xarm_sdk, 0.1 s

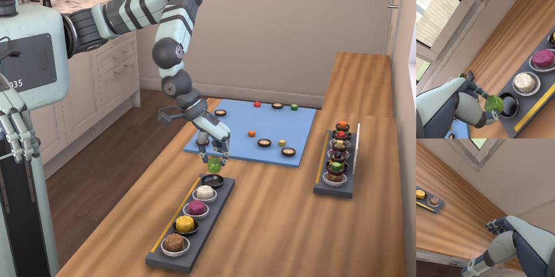R 511 -235 284, 0 0 -100, 100 0 0, 81, tips 13 -10 103, 18 89 104, 3 90 105, -11 90 102. L 529 222 78, -1 0 -100, -92 -40 1, 17, tips 13 -18 104, 13 -59 105, 5 -37 57, -8 -35 51. Base. Camera 1221 -558 639, -61 66 -43, 74 67 0
right.set_servo_cartesian([510.8, -235.4, 284.5, -179.9, 0.0, 90.0])
right.set_gripper_position(850)
right.move_thumb(12.5, -10.3, 103.3)
right.move_index(17.8, 89.0, 104.3)
right.move_middle(3.3, 89.6, 105.3)
right.move_ring(-10.6, 89.9, 102.2)
left.set_servo_cartesian([528.5, 222.5, 77.6, 179.7, 0.4, -66.3])
left.set_gripper_position(178)
left.move_thumb(12.9, -18.5, 104.1)
left.move_index(12.9, -59.2, 105.2)
left.move_middle(5.4, -36.8, 57.5)
left.move_ring(-8.4, -34.8, 51.0)
base.move(0.0, 0.0, 0.0)

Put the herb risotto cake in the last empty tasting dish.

right.set_servo_cartesian([510.7, -235.2, 284.5, -179.9, 0.0, 90.0])
left.set_servo_cartesian([533.4, 213.1, 69.3, 179.7, 0.1, -67.2])
left.set_gripper_position(22)
left.move_thumb(12.0, -22.5, 103.1)
left.move_index(13.2, -54.6, 104.4)
left.move_middle(5.3, -36.8, 58.2)
left.move_ring(-8.4, -34.9, 50.9)
base.move(-0.1, 0.0, 0.0)
